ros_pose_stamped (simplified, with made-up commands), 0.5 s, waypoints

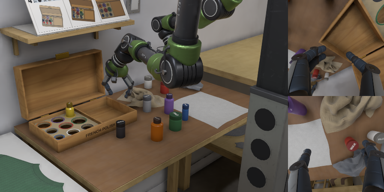R 600 -221 945, 0 0 -100, 100 0 0, 126, tips 0 -75 146, 12 74 147, -12 74 147. L 543 125 953, 17 -20 -97, 77 64 0, 51, tips 0 35 145, 12 -33 147, -12 -33 147. Base. Camera -589 949 1527, 70 -60 -39, -64 -77 1
right_pose: {position: {x: 0.5997, y: -0.2208, z: 0.9449}, orientation: {x: -0.707, y: -0.707, z: 0.001, w: 0.000}}
right_gripper: {position: 0.1261}
right_thumb: {thumb_x: 0.0000, thumb_y: -0.0748, thumb_z: 0.1456}
right_index: {index_x: 0.0115, index_y: 0.0736, index_z: 0.1467}
right_middle: {middle_x: -0.0115, middle_y: 0.0736, middle_z: 0.1467}
left_pose: {position: {x: 0.5428, y: 0.1250, z: 0.9531}, orientation: {x: 0.420, y: 0.898, z: -0.054, w: 0.118}}
left_gripper: {position: 0.0506}
left_thumb: {thumb_x: 0.0000, thumb_y: 0.0347, thumb_z: 0.1454}
left_index: {index_x: 0.0115, index_y: -0.0330, index_z: 0.1466}
left_middle: {middle_x: -0.0115, middle_y: -0.0330, middle_z: 0.1468}
base: {forward: 0.0000, left: 0.0000, turn_left: 0.000}

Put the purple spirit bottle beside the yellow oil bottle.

right_pose: {position: {x: 0.6001, y: -0.2210, z: 0.9448}, orientation: {x: -0.707, y: -0.707, z: 0.001, w: 0.000}}
left_pose: {position: {x: 0.4930, y: -0.0261, z: 0.9537}, orientation: {x: 0.421, y: 0.898, z: -0.057, w: 0.118}}
left_gripper: {position: 0.0569}
left_thumb: {thumb_x: 0.0000, thumb_y: 0.0383, thumb_z: 0.1453}
left_index: {index_x: 0.0115, index_y: -0.0372, index_z: 0.1465}
left_middle: {middle_x: -0.0115, middle_y: -0.0369, middle_z: 0.1468}
